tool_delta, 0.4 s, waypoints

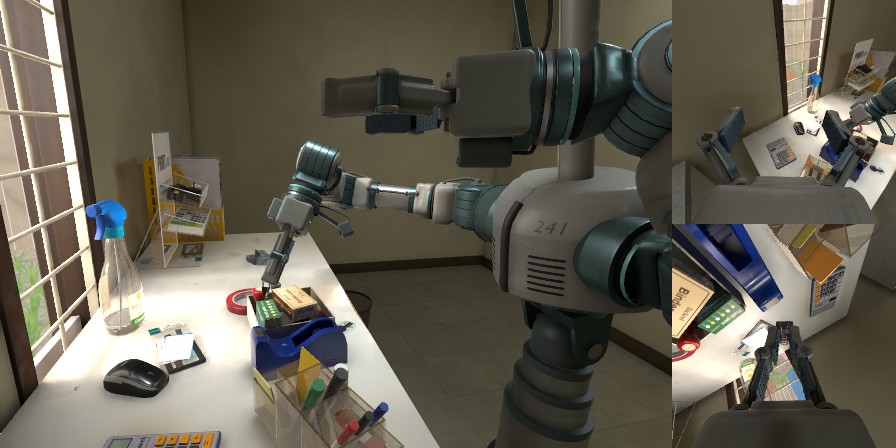R -103 249 579, -33 86 -38, -1 -41 -91, 12. L 9 -14 316, -93 7 36, 36 11 93, 96. Base. Camera 429, 1 26 97, 100 -3 0

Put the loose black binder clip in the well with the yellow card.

R550553523515521458488 L500500500500500500500 B500500500
